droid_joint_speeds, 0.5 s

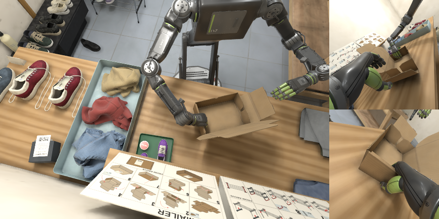R joints 63 34 -77 69 108 -67 -78, 503 -133 17, 1 2 -100, -18 98 1, 4, tips 15 42 123, 21 61 124, 4 61 125, -12 62 121, -27 62 109. L joints 6 46 11 101 113 -79 -63, 415 276 174, 20 -55 -81, -28 76 -58, 60, tips 15 -9 125, 21 -84 126, 4 -84 125, -12 -85 122, -28 -87 109. Torso joints 433. Base. Camera 803 -332 1078, -34 1 -94, 6 100 -1

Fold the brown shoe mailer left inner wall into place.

[0.00, 0.00, 0.00, -0.01, 0.00, 0.00, 0.00, 1.00, 0.000, 0.000, 0.000, 0.000, 0.000, 0.000, 0.000, 0.000, 0.000, 0.000, 0.000, 0.000, 0.000, 0.000, 0.000, -0.19, -0.01, 0.13, -0.19, -0.02, -0.08, -0.27, 0.37, 0.000, 0.000, 0.000, 0.000, 0.000, 0.000, 0.000, 0.000, 0.000, 0.000, 0.000, 0.000, 0.000, 0.000, 0.000, 0.000, 0.000, 0.000, 0.000]
